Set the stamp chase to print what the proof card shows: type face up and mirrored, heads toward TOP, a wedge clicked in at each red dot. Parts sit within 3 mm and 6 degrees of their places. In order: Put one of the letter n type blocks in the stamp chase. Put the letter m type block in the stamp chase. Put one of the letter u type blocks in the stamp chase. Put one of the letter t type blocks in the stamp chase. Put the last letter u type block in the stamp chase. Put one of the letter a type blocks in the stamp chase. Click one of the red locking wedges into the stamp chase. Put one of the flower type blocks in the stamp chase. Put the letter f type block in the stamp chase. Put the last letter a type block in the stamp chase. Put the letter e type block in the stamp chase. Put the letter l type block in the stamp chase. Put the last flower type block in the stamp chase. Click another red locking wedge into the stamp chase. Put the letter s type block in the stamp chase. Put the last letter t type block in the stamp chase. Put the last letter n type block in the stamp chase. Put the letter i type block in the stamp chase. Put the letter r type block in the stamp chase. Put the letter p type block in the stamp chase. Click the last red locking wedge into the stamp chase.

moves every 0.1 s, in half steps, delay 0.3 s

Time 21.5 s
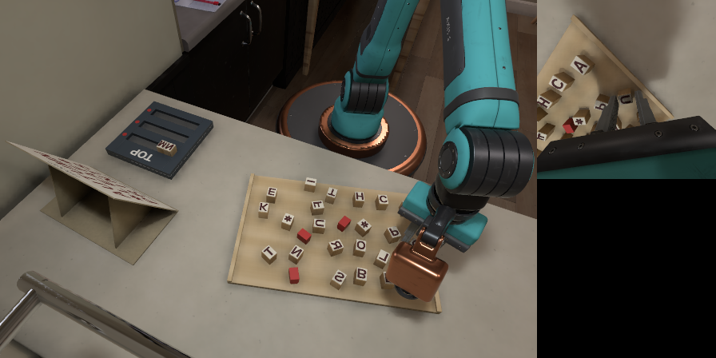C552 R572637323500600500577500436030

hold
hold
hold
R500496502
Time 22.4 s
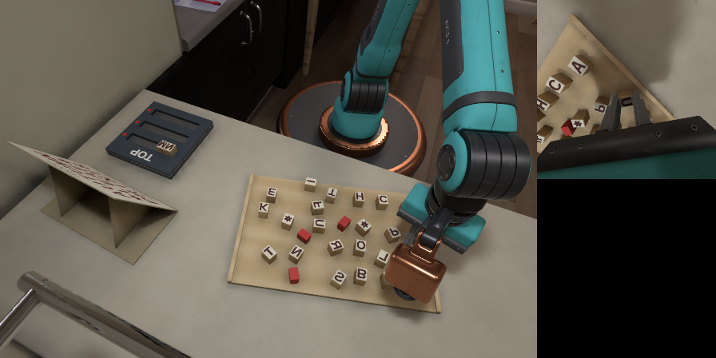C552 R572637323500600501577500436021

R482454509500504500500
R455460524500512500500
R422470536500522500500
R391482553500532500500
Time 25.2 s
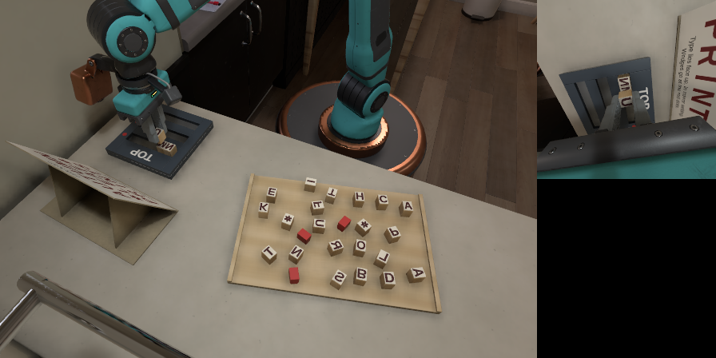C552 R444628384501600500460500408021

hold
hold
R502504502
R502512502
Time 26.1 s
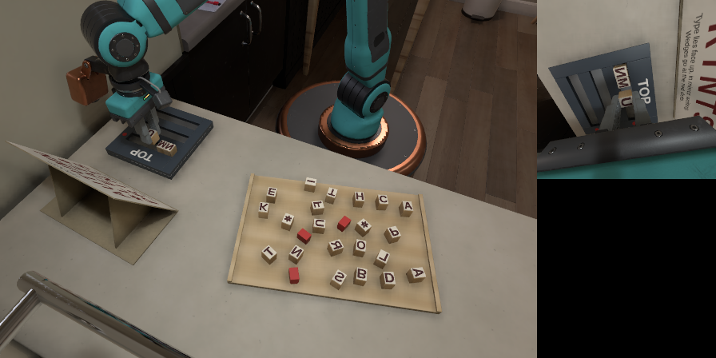C552 R442631385500600500459501409021

R506514500
R508508500
R508502498
hold
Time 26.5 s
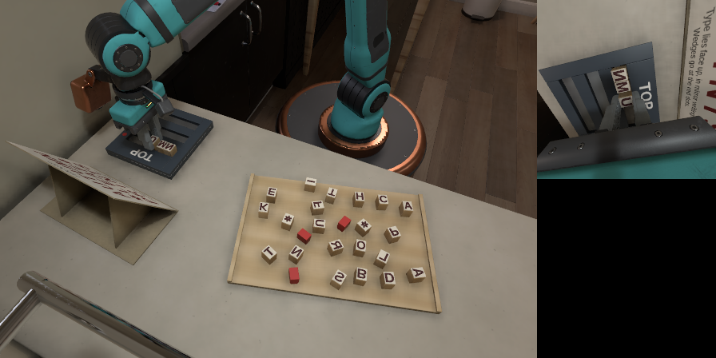C552 R442636385500600500459501409021

hold
R504502500
hold
hold
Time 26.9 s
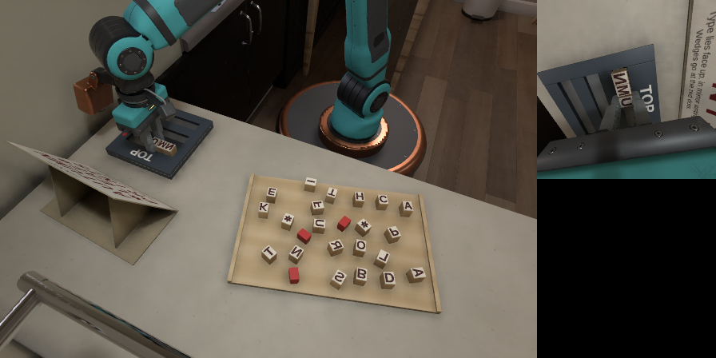C552 R443636384500600500459500409021

R502496502500500500500
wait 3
R502498500500500500514
R502498500500500500509
hold
R502496502
R502494502
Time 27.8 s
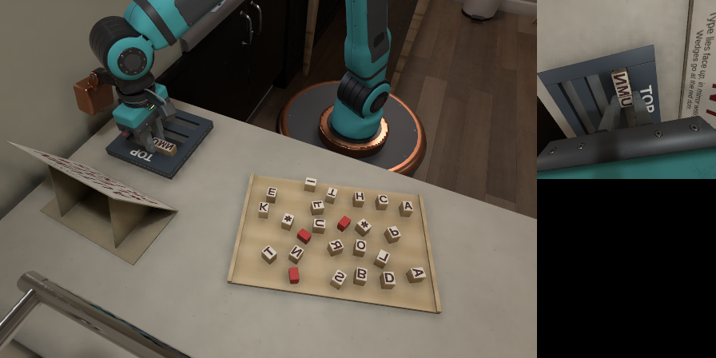C552 R443636384500600500459500409033

R502486502
R504476500
R506462498
R517452489498498500500
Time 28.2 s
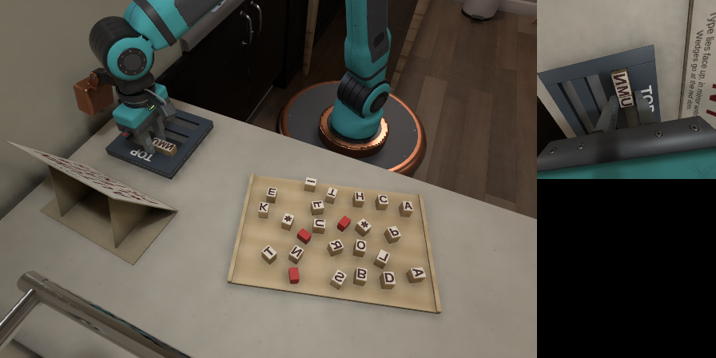C552 R443636384500600500459500409030

R537448472498492500500
R564454449500484500500
R594464426500474500500
R612474409500464500500
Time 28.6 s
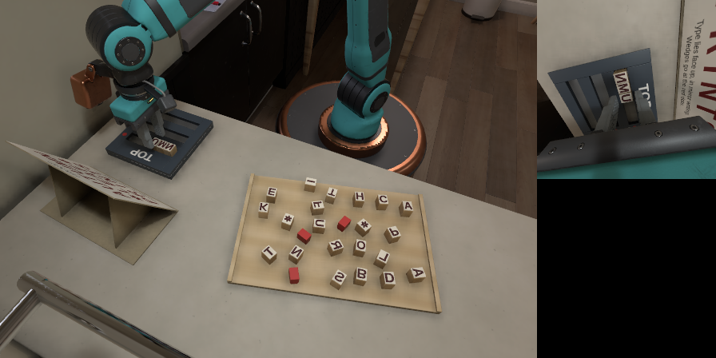C552 R445630382500600500460500408030

R623482400500456500500
R627486396500448500500
R629490394500442498500
R627492392498436498500
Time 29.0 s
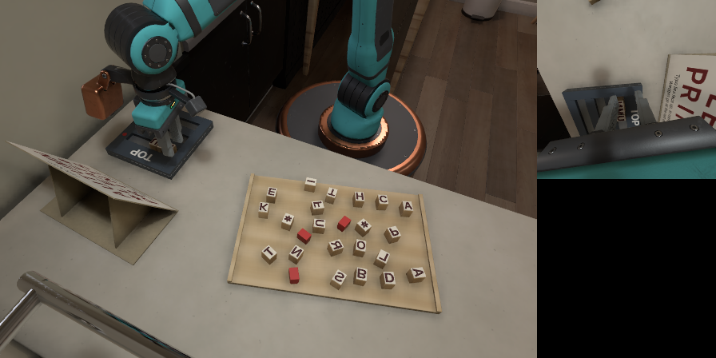C552 R462625368500600500478500403030

R623496390498430498500
R620500384498426500500
R614504379498424500500
R604512377498426498500
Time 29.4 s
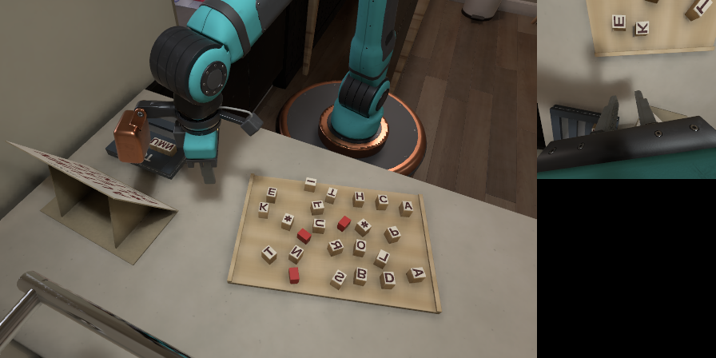C552 R483624350500600501514501401030

R588522384498430498500
R569526401498442498500
R545526432498460500500
R526518459498478500500
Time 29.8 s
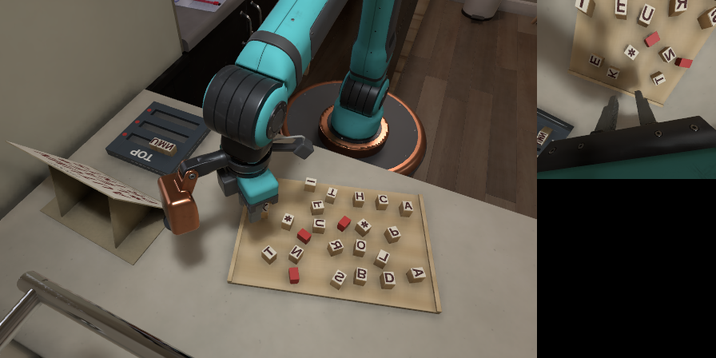C552 R500626329500600501554501416030

hold
hold
hold
hold
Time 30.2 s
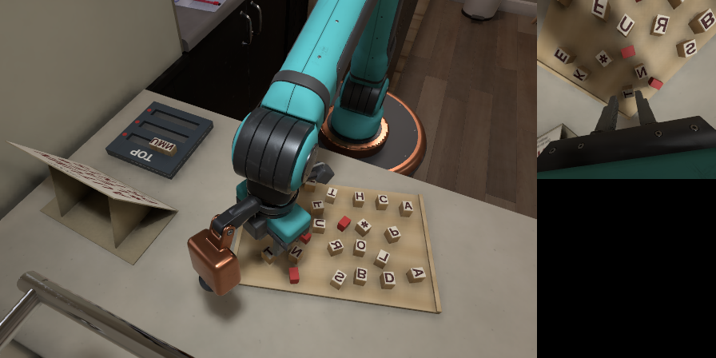C552 R506630320500600500569500427030

R502508500500498500500
R502518500500496500500
R504530498
R504534500
R502530500500498500500
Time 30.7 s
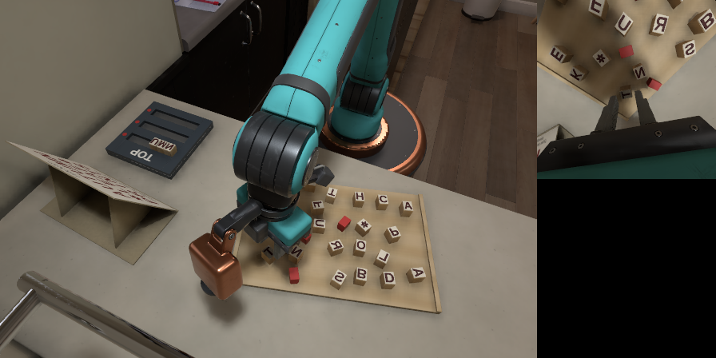C552 R506631319500600500569500428030

R502522502
R502512500
R502506500500500500470
hold
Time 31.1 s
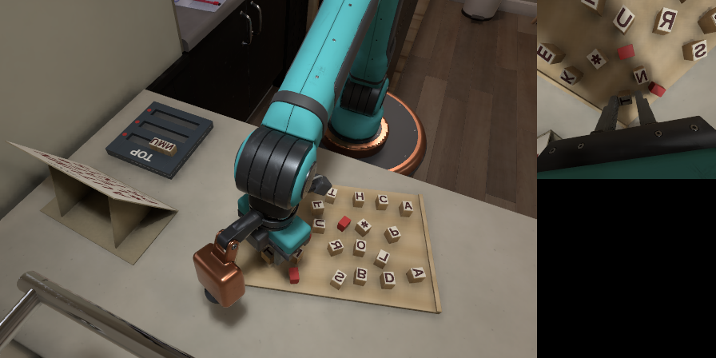C552 R506636319500600500570500429030

R502498502
hold
R502496502
R502490502
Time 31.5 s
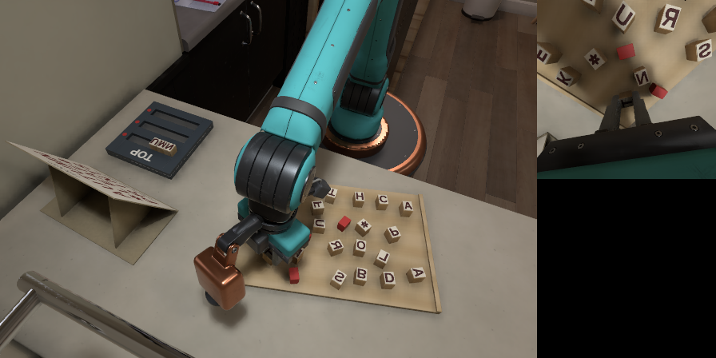C552 R506637319500600500570500429021

R502482502
R502468502
R500458502
R496452506500496500500
R487452515500488500500
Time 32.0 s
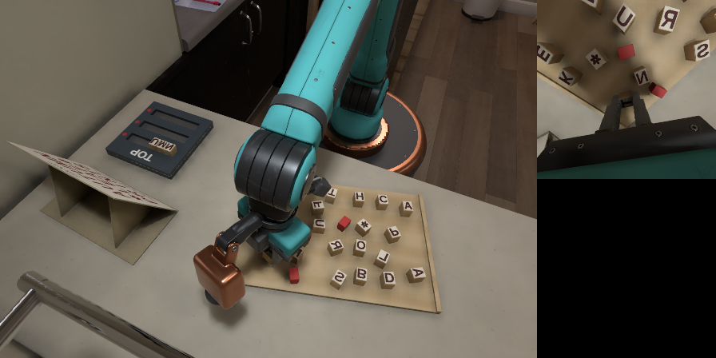C552 R506635319500600500570500429021

R462460538500468500500
R437470565500448500500
R410482590500428500500
R395490605500416500500
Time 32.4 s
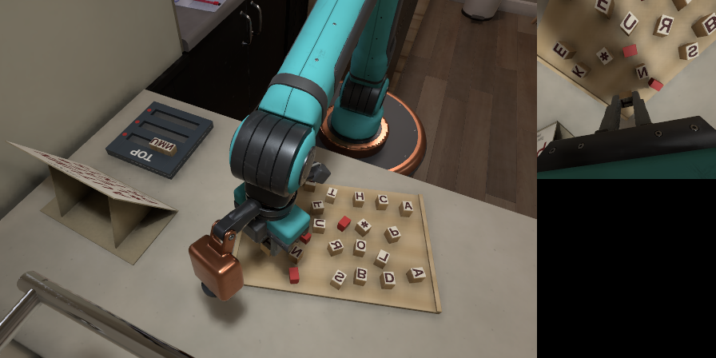C552 R504628321500600500575500434021

R384496615500408500500
R382496619500404502500
R382498619500402502500
R382498619500402502500
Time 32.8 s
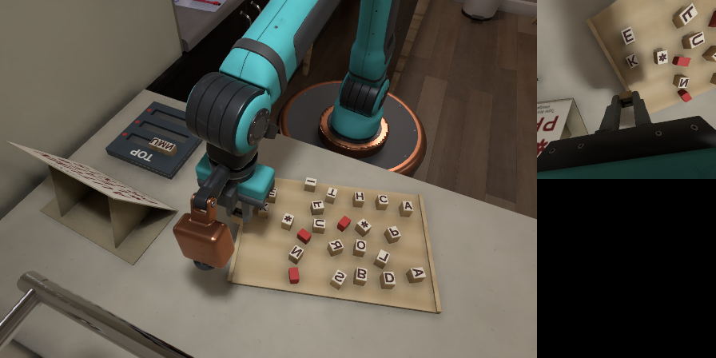C552 R485626340501600500598499481021

R380496618502404502500
R380496618502404502500
R382496619502404500500
R384498617502404500500
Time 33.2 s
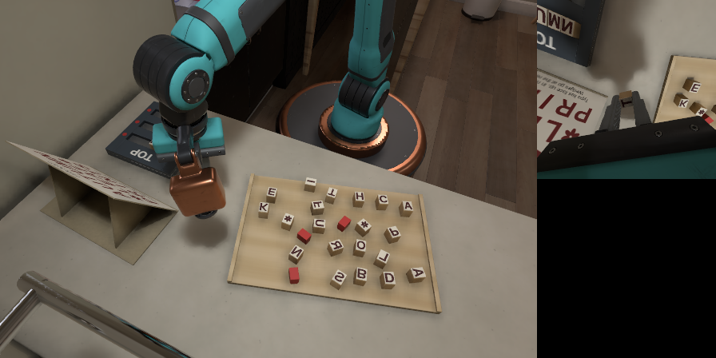C552 R467626358500600499595500531021

R393504607502412500500
R405508594502424502500
R433510567502446502500
R460510542502466502500
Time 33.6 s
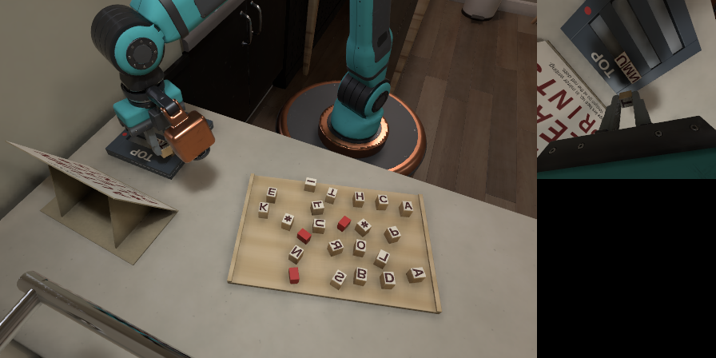C552 R447626377501600499564500577021

R483506519
R494502508500492500500
hold
hold
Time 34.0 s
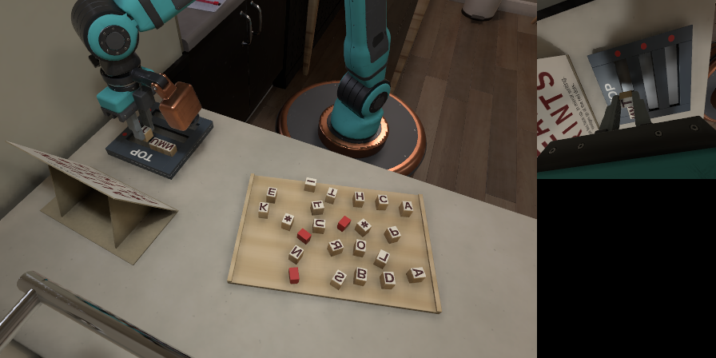C552 R438629386500600500542500591021

hold
R504502502
R504510502
R502518502
R502524502
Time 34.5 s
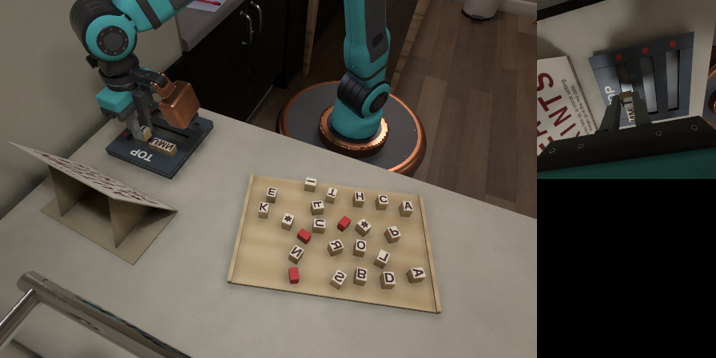C552 R437629386500600500541500591021

R502524502
R502522502
R504518500
R506514498
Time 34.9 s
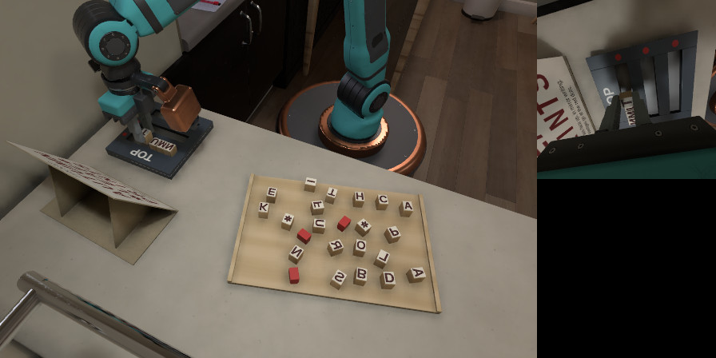C552 R438632386500600500541500591021

R508510498
R508502496
hold
hold
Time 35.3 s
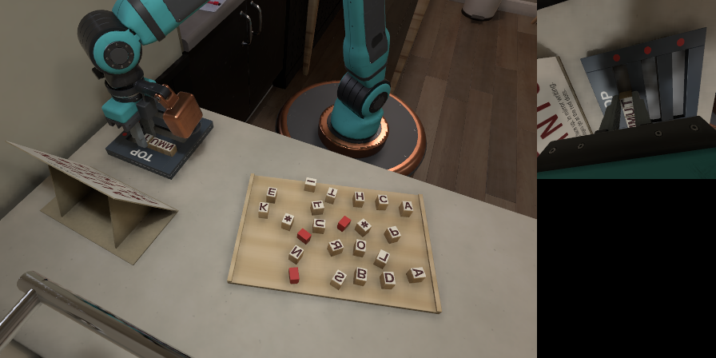C552 R438636386500600500541500591021

R504498500
hold
hold
R502498500500500500514
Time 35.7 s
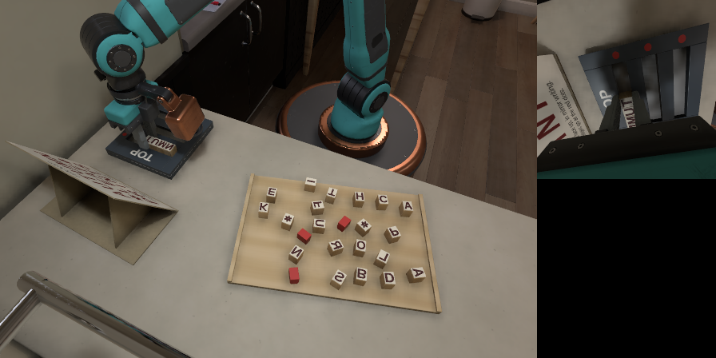C552 R439636386500600500541500591021

R502498500500500500509
hold
hold
hold
R502492502
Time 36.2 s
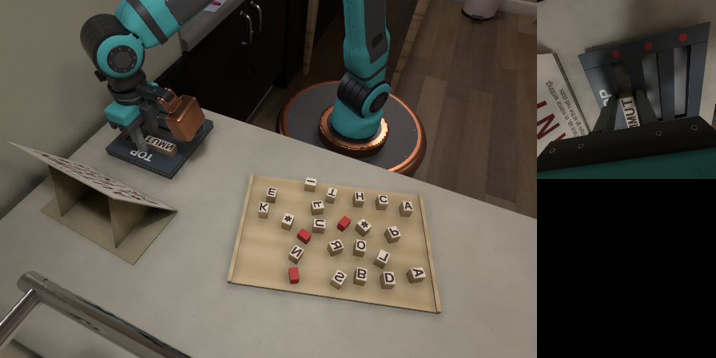C552 R439636386500600501541499591030

R502484502
R504470500
R506458498500502500500
R525454489500510502500
R549456474500520500500
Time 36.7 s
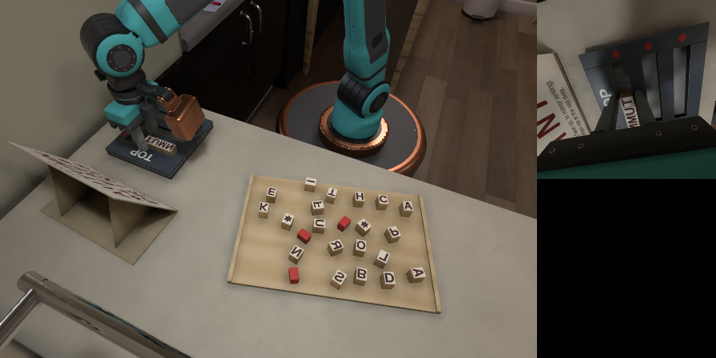C552 R439634386500600500541499591030

R582468456500532500500
R611480437500542500500
R632490428500550500500
R642494423498554500500
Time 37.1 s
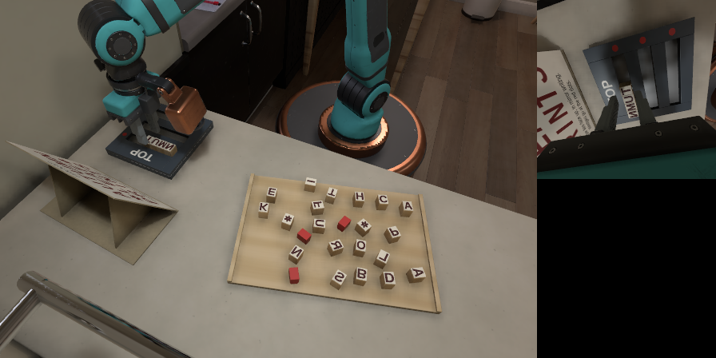C552 R444628383500600500548500588030

R644498421498556500500
R644498421498558500500
R644498419498558500500
R646496419498558500500
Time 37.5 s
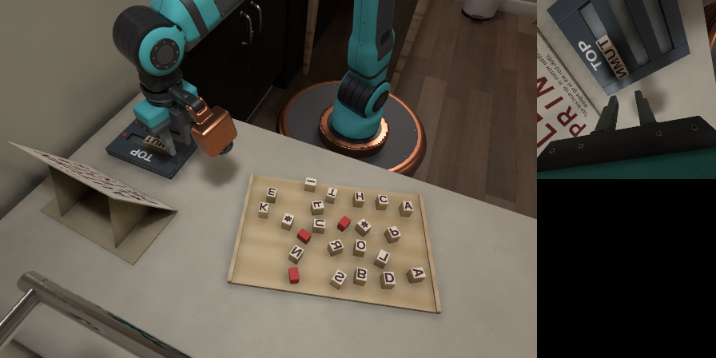C552 R465627371500600501571500570030

R646498419498556498500
R646498419498556498500
R644498419498556498500
R644498421498556500500
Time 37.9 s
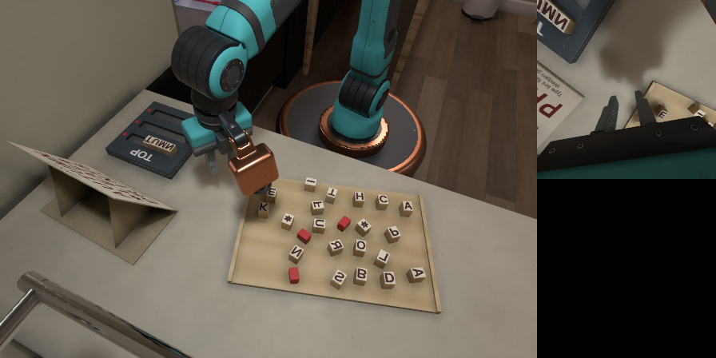C552 R489627357499600501591500543030

R638502424500554500500
R625508432500548500500
R597512447498538498500
R564514465498526498500
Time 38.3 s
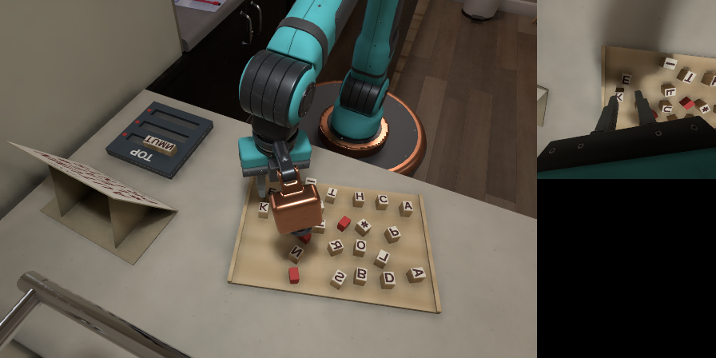C552 R513627343499600500599501511030

R535510482
hold
hold
hold
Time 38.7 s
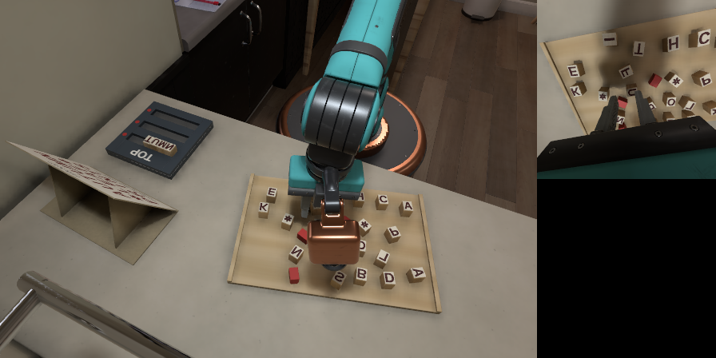C552 R528629334500600500599500489030

hold
R502508502500502500500
R504518502
R504528502500504500500
R504532500
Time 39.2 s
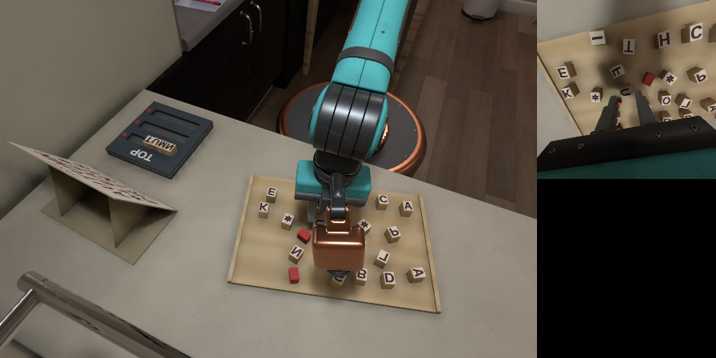C552 R529630333500600500599500488030

R502530502
R502522502
R500512502
R502504502500500500470
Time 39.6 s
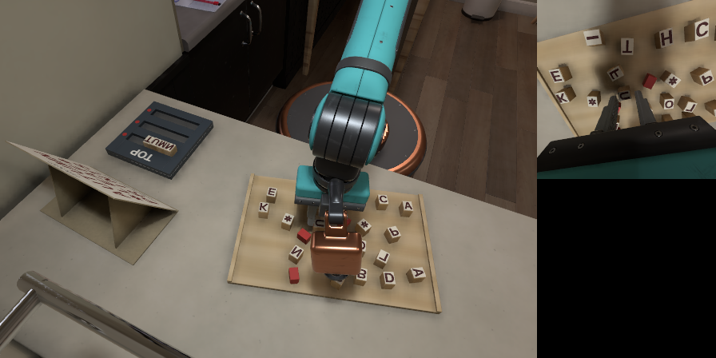C552 R530635333500600500599500486030

hold
hold
hold
hold
